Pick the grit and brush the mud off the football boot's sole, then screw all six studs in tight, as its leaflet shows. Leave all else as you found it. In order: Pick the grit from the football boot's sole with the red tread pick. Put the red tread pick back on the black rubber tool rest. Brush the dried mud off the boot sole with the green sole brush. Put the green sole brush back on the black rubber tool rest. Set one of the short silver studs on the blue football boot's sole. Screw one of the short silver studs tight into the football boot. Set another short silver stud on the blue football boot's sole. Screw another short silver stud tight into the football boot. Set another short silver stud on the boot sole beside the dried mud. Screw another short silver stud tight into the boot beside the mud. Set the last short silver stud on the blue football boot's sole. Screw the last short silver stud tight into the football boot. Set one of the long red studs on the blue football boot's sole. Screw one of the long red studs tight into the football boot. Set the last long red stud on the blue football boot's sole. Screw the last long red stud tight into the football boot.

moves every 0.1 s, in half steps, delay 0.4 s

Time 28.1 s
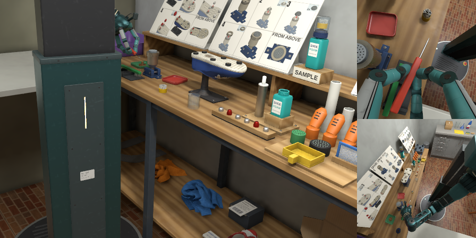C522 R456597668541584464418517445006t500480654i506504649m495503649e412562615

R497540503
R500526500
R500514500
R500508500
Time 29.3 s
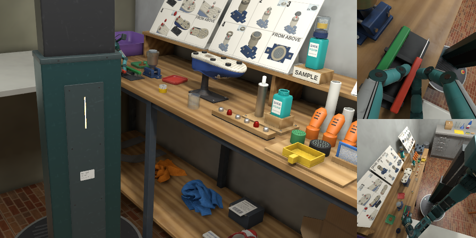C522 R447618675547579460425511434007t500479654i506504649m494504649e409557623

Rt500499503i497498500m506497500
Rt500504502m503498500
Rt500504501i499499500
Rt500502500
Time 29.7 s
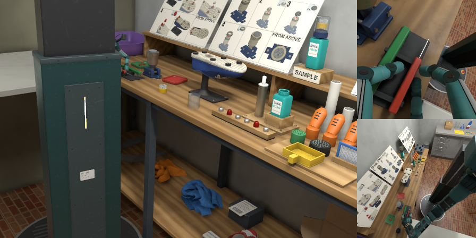C522 R447618675547579460425511434027t500463650i512507652m487507652e409557623

Rm500500501
hold
hold
R498494499
R500484500
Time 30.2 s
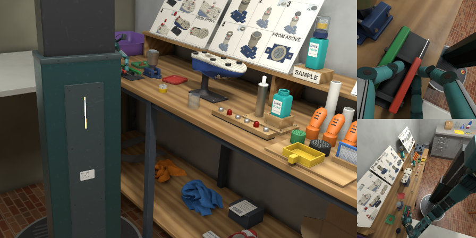C522 R447618675547579460425511434020t500467653i509505652m491505653e409557622

R504466508496500505500
R511452519494500511500
R523448539488502518500
R533454552484504523500
R531464548487504520500
R522476530492504514500
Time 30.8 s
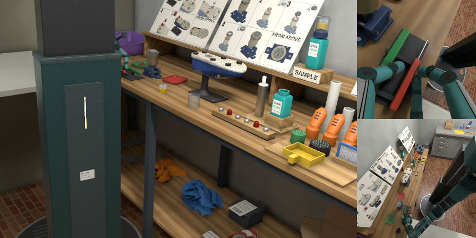C522 R447614675546579459425510434019t500467653i509505652m491505653e409557622

R510488513497502507500
hold
hold
hold
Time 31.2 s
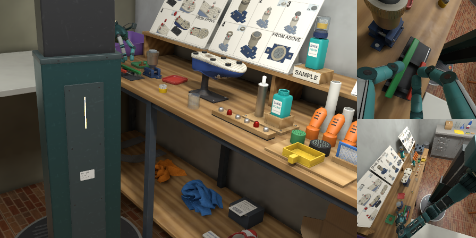C522 R452605684534580451424493435019t500467653i509505652m491505653e415547635

R501508498503500503500
R504518495508500506500
R507532488514502511500
R511540483519502515500
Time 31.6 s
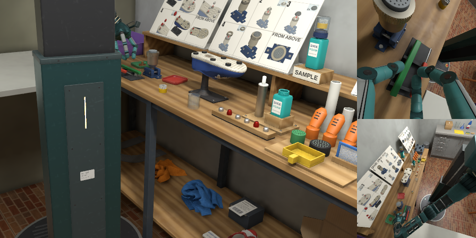C522 R454603685531580449424490436019t500467653i509505652m491505653e416544638

R508540486516502513500
R505534491509500508500
R501528496505500504500
R501522498
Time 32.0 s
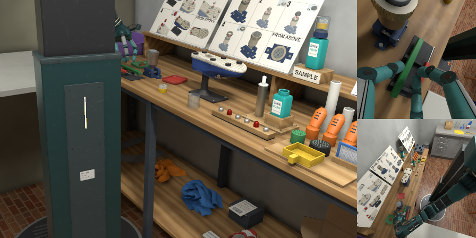C522 R454608684526585455424490436019t500467653i509505652m491505653e418550632

R502514501
R500508500
hold
hold
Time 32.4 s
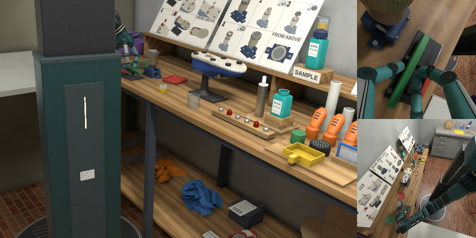C522 R455615682521589460424490436019t500467653i509505652m491505653e419552629

hold
R500500500t500514502i486492490m512493491
Rt500521496
Rt500524494i488493490m511494491
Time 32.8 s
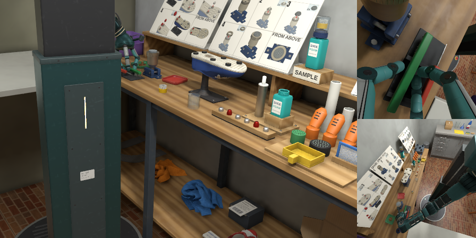C522 R455617682521589461424490436019t500467653i509505652m491505653e419552629

Rt500528488i488493490m511494491
Ri488493490m512493491
Ri486492489m515491488
Ri483490487m517490487
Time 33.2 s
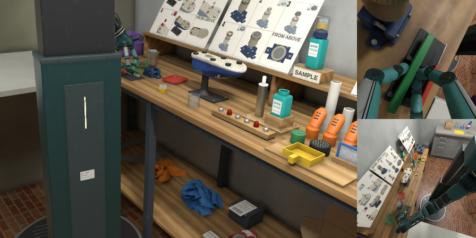C522 R455617682521589461424490436009t500476654i506503649m494503650e419552629

hold
hold
R500494500
R500486500
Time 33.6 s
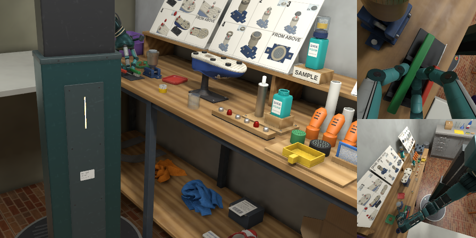C522 R455617682521589461424490436008t500477654i506504648m494503649e419552629

R501468498501504498500
R505448494503510497500
R513424487503516493500
R523408478503520493500
R540412463501522493500
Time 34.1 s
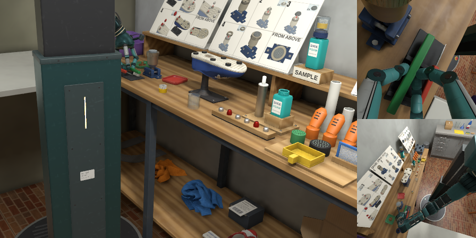C522 R455616682521589461424490436008t500477654i506504648m495503649e419552629

R557424451498524493500
R569436443496524492500
R573442441496522492500
R576446438495522493500
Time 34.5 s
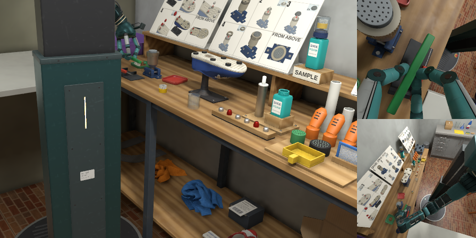C522 R458601680521590461418495443008t500477654i506504648m495503649e420553627

R577448439495522493500
R576450440495520493500
R579450440495520493500
R583454444495522493500
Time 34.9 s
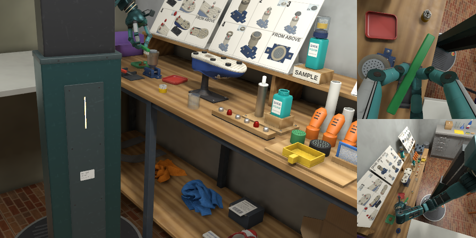C522 R473585667518588457408499460008t500477654i506504648m495503649e428554625

R588458445492522494500
R590466449491520495500
R594474453493520497500
R599482459491520498500
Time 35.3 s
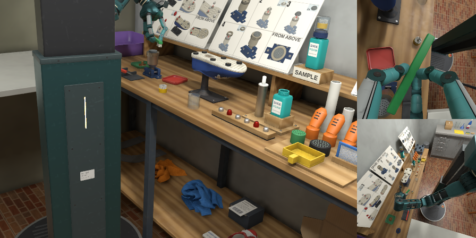C522 R487576655515586452404502472008t500477654i506504648m495503649e434553624

R599490466489518501500
R580496477488512503500
R554498487489508504500
R524498496493504502500
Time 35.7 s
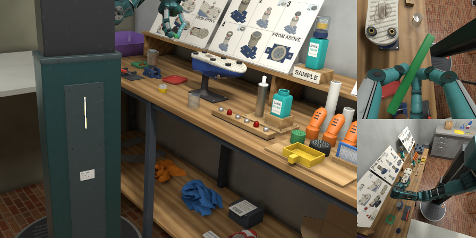C522 R506569644510583446401504488008t500477654i506504648m495503649e446547624

R506498499
hold
hold
R504504495507496498500
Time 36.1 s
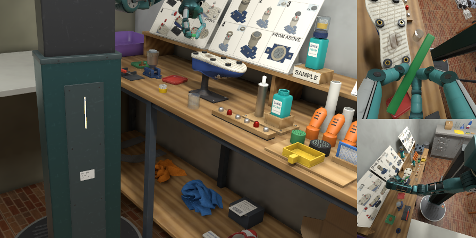C522 R523567638501578437400500499008t500477654i506504648m495503649e460533627

R509508492515494497500
R517514483525490494500
R522518476532486492500
R524522470537484492500
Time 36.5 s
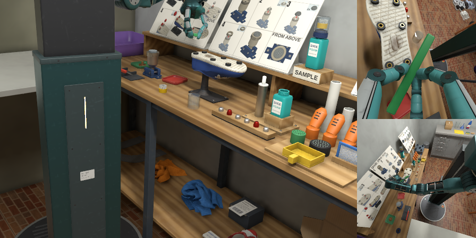C522 R523567638501578437400500499008t500477654i506504648m495503649e460534627

R524526473537484492500
R517532483526488493500
R508534493512494497500
R502524501
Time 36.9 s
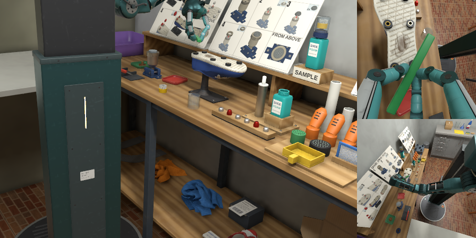C522 R527571635510588454401506491008t500477654i506504648m495503649e458545617

R502514501
R513506503
R529502503
R543500504
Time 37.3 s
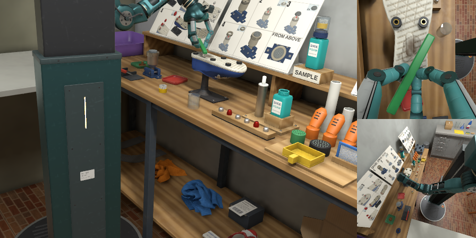C522 R530576632516594470402512485008t500477654i506504648m495503649e455550610

R549500506501500498500
R543500507
R529500505
R503500503
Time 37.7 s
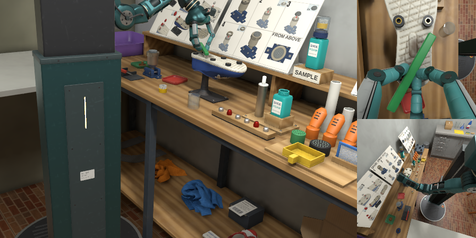C522 R533578633516594469402511485008t500477655i506504648m495503649e457549611

R477500497
R457500493
R451500491
R457500493
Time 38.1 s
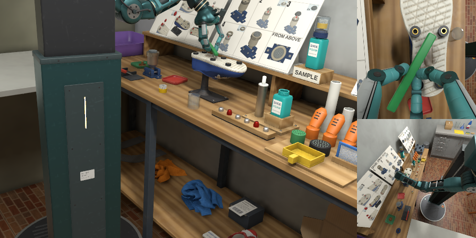C522 R542578634516594469402512486008t500477655i506504648m495503649e463543612

R470500496
R496502499
R523500503502500501500
R543500507
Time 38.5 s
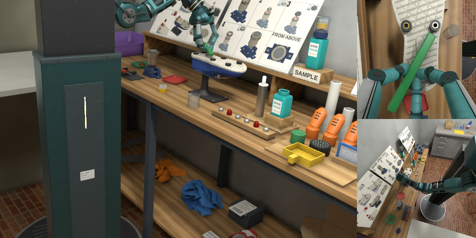C522 R535578633517594470402513485008t500477655i506504648m495503649e458548611

R551500507
R545500505500500500500
R530500504
R502500501
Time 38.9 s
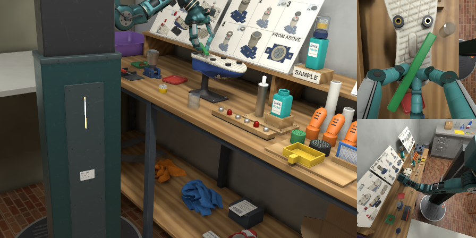C522 R533578633516594470402512485008t500477655i506504648m495503649e457549610

R477500497
R458500495
R449500493
R455500492
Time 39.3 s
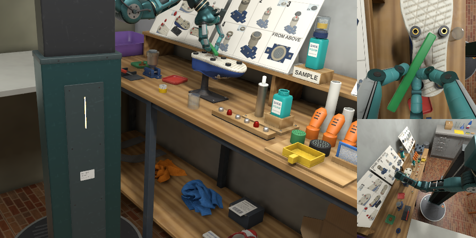C522 R542578634516594470402512485008t500477655i506504648m495503649e463543612

R468500495
R496502499
R523502503
R543500507
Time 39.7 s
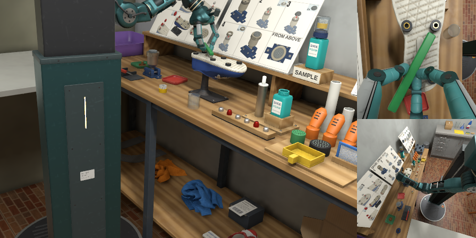C522 R535578633516594470402512485008t500477655i506504648m495503649e458548611

R549500509
R543498507
R530498504
R503500505
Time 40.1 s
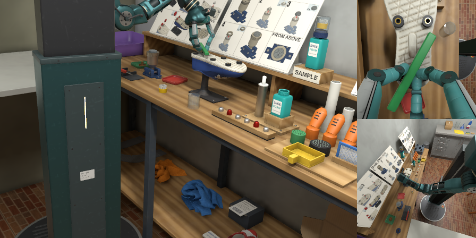C522 R533578633516594470402512485008t500477655i506504648m495503649e457549610

R475500508
R453500511
R446500510
R454500509
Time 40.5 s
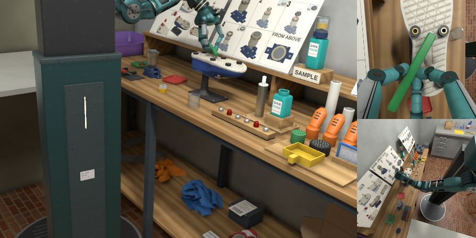C522 R542578634516594470402512486008t500477655i506504648m495503649e463543612

R468500508
R495502506
R523500506
R543500507502500501500
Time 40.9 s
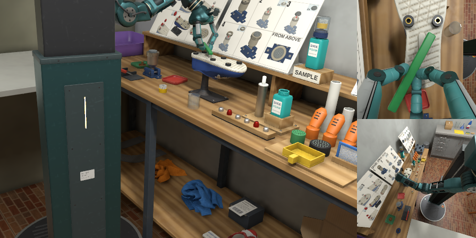C522 R534578636516594470402512485008t500477655i506504648m495503649e458547612

R551500507
R546500506
R533498503
R504500501
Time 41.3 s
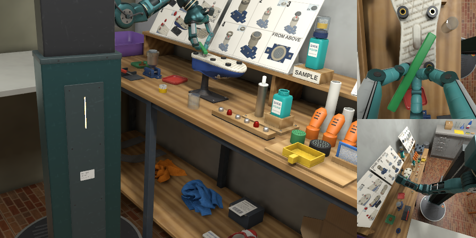C522 R532578637516594470402512485008t500477655i506504648m495503649e457548613

R475500496
R454500494
R447500493
R454500494
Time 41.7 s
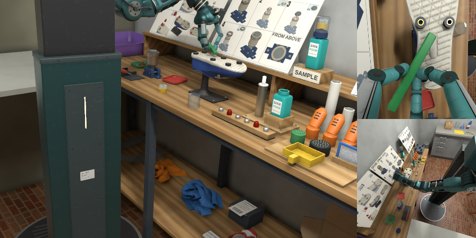C522 R541578639515594471402512485008t500477655i506504648m495503649e463541615

R467500494
R483502496
hold
hold
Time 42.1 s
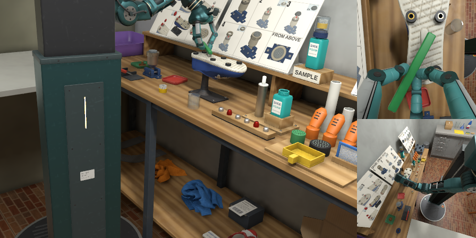C522 R534578638516594471402512485008t500477655i506504648m495503649e458547613

hold
R514500501
R530500504
R545498508
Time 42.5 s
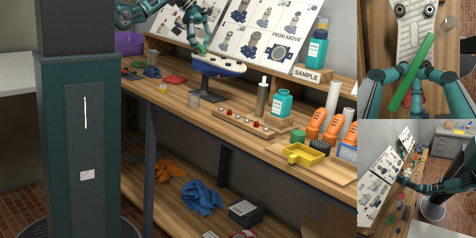C522 R529578637516594471402512485008t500477655i506504648m495503649e455549612

R551498507
R546500506
R532500505
R503500503
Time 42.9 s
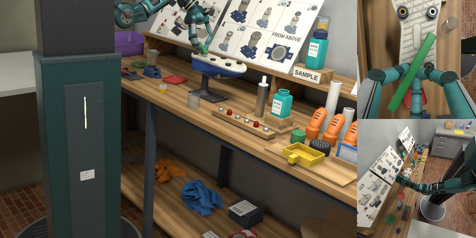C522 R532578637516594471402512485008t500477655i506504648m495503649e457548613

R475500496
R455500492
R449500493
R454500494
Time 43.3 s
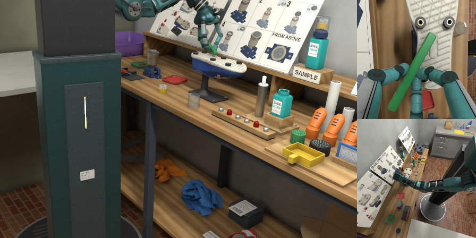C522 R541578639515594471402511485008t500477655i506504648m495503649e463541615

R468500495
R496502499
R523500503
R543500507
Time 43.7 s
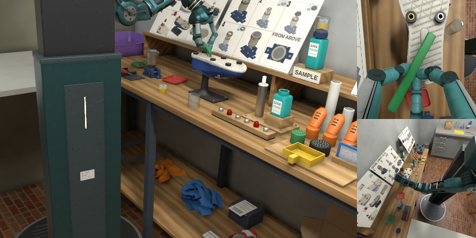C522 R534578638516594471402512485008t500477655i506504648m495503649e458547613

R552500508
R546500506
R532498505
R505500507
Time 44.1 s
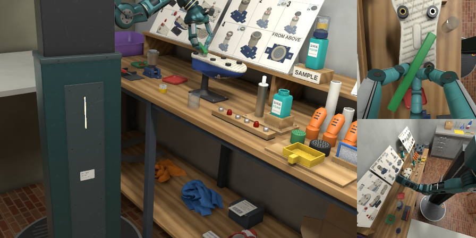C522 R532578637516594471402512485008t500477655i506504648m495503649e457548613

R478500508
R456500511
R449502513498500499500
R456502511
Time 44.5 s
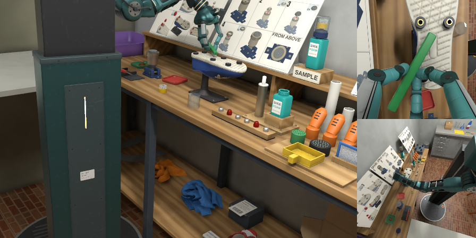C522 R541578639515594471402511485008t500477655i506504648m495503649e463541615

R467502509
R495502506499500502500
R521500506
R541500507
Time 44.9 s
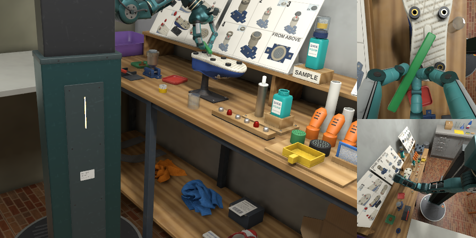C522 R534579641516594471402512485008t500477655i506504648m495503649e458545615

R546502506498500499500
R542500505
R527500504
R503500500500500500500
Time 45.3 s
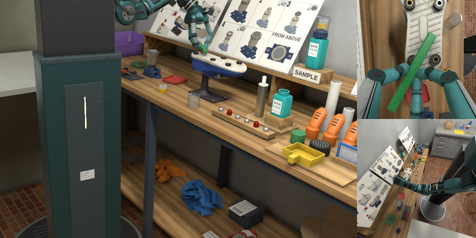C522 R532579642516594469402512485008t500477655i506504648m495503649e458545616

R478500498
R461500494
R452500492
R457500493
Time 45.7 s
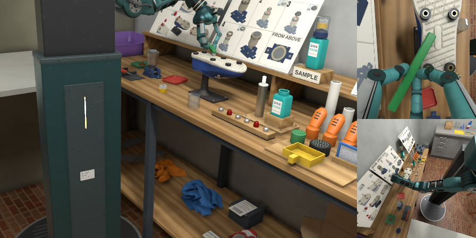C522 R540579643516594468402512485008t500477655i506504648m495503649e463539618

R470500496
R497500500
R523502503
R542500505
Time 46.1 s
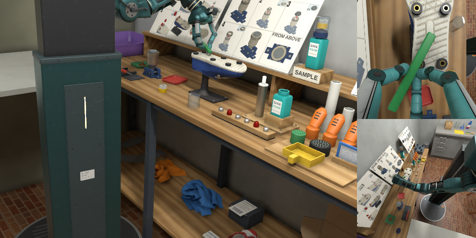C522 R534579642516593468402512485008t500477655i506504648m495503649e458544617

R546500506
R541500507
R527500504
R503500500
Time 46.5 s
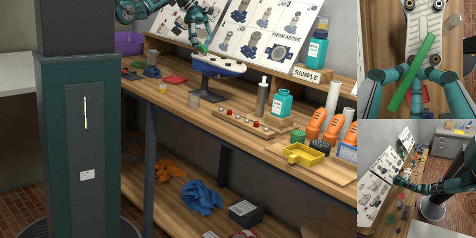C522 R532579642516593468402512485008t500477655i506504648m495503649e457545616

R480498497
R461500494
R452500492
R457500493
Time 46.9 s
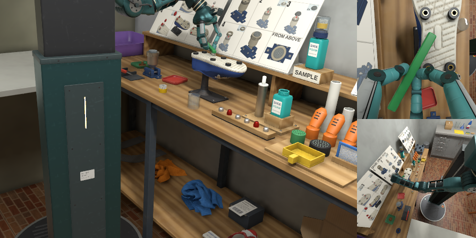C522 R540579643516593468402511485008t500477655i506504648m495503649e463538618

R470500496
R504502501
R535502505
R555500508
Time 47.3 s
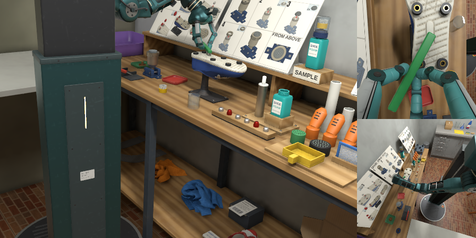C522 R534579642516593468402512485008t500477655i506504648m495503649e458544617

R557498509
R537488504
R510476500498500499500
R478464495489504501500
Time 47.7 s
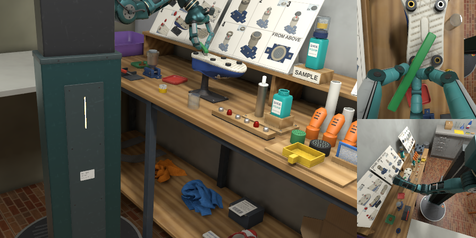C522 R533579642516593468402512485008t500477655i506504648m495503649e458544617

R453456491478510505500
R434460483464516510500
R425470481458518510500
R438480484464516510500
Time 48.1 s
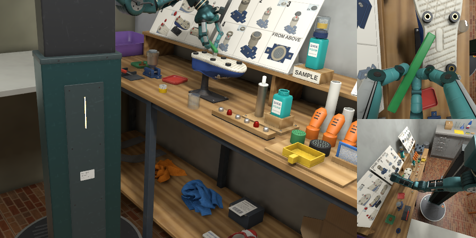C522 R541577643516593467402511485008t500477655i506504648m495503649e464537619

R458486489474512507500
R478492492
R490496497
hold
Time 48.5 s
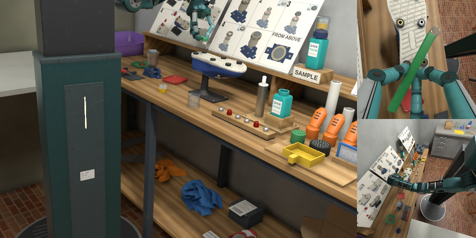C522 R529569640507585447400504493008t500477655i506504648m495503649e461535624

hold
R483500505504498498500
R463502511509494495500
R433504520512488494500
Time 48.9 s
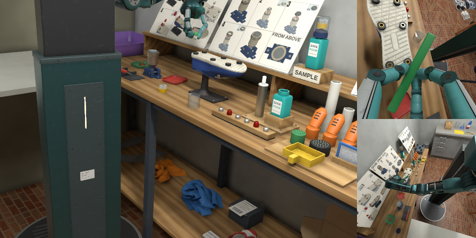C522 R523567638501578438400500498008t500477655i506504648m495503649e460534627

R408504529512482497500
R396512537512480502500
R398522544510480503500
R406532550508480506500
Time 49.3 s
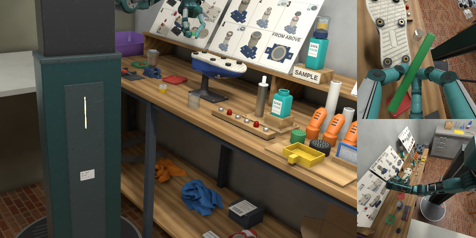C522 R520567639504580440400502496008t500477655i506504648m495503649e456538626

R412538555507478508500
R415544558507478508500
R418548560505480507500
R420550561504480508500
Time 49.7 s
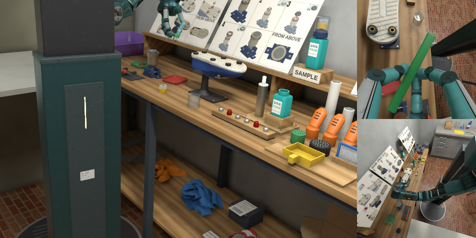C522 R500570647512585449402504483008t500477655i506504648m495503649e442549624

R422550563505478509500
R423552561507478508500
R426554561507478508500
R431562557505476509500
